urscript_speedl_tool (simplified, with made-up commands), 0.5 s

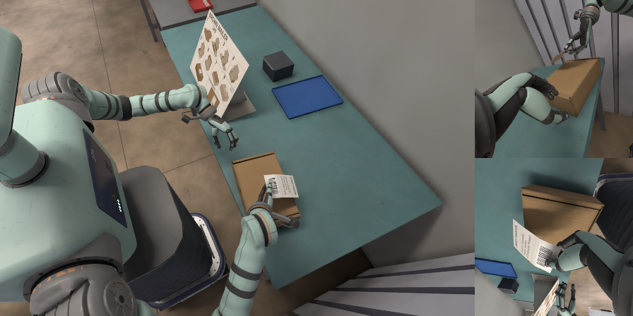R 79 648 269, 32 13 94, -23 97 -5, 0, tips 13 36 104, 18 44 105, 3 44 105. L -64 687 444, 7 87 -48, -93 23 29, 36, tips 13 -15 104, 17 -63 105, 3 -63 105. Base. Camera 1589, -2 87 50, 100 3 0

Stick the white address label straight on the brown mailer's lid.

right: speedl(in_tool([-0.071, 0.030, -0.021, -0.05, -0.14, 0.04]), a=5)
right: rq_move(255)
right: set_thumb([0.000, 0.000, 0.000])
right: set_index([0.000, 0.000, 0.000])
right: set_middle([0.000, 0.000, 0.000])
left: speedl(in_tool([-0.025, -0.125, 0.010, -0.28, -0.28, 0.59]), a=5)
left: rq_move(143)
left: set_thumb([0.000, 0.000, 0.000])
left: set_index([0.000, 0.000, 0.000])
left: set_middle([0.000, 0.000, 0.000])
set_base([0.000, 0.000, 0.000])
